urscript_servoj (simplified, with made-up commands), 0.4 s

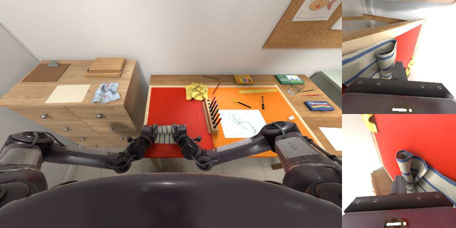R joints 53 33 -125 106 57 -48 -26, 454 -23 785, 84 31 -45, -47 0 -88, 0. L joints 49 48 -120 111 54 -38 -28, 453 96 784, 84 -30 -44, 47 0 88, 0. Torso joints 710. Base. Head 0 56. Camera 126 0 1408, 56 0 -83, 0 -100 0
right: servoj([0.9311, 0.5801, -2.1776, 1.8526, 0.9947, -0.8424, -0.4623])
right: rq_move(255)
left: servoj([0.8584, 0.8299, -2.1005, 1.9330, 0.9346, -0.6558, -0.4859])
left: rq_move(255)
set_torso([0.710])
set_base([0.000, 0.000, 0.0000])
set_head([-0.0003, 0.9769])

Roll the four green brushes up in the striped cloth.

right: servoj([0.8658, 0.5907, -2.1583, 1.8706, 1.0652, -0.8074, -0.5615])
right: rq_move(245)
left: servoj([0.8310, 0.8285, -2.1170, 1.9570, 0.9918, -0.6604, -0.5328])
left: rq_move(251)
set_torso([0.711])
set_base([0.000, 0.000, 0.0002])
set_head([-0.0026, 0.9766])
